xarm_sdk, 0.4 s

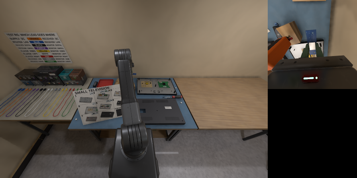R 775 29 160, -1 -17 -99, 100 -6 0, 21. Base. Head 0 45. Camera -85 1 757, 71 0 -71, 0 -100 0
arm.set_servo_cartesian([775.2, 28.7, 159.5, -179.7, 9.8, 86.5])
arm.set_gripper_position(163)
base.move(0.0, 0.0, 0.0)
head.move(0.1, 45.0)

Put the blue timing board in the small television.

arm.set_servo_cartesian([769.5, -53.0, 157.3, -179.9, 10.3, 87.1])
arm.set_gripper_position(4)
base.move(0.1, -0.1, 0.0)
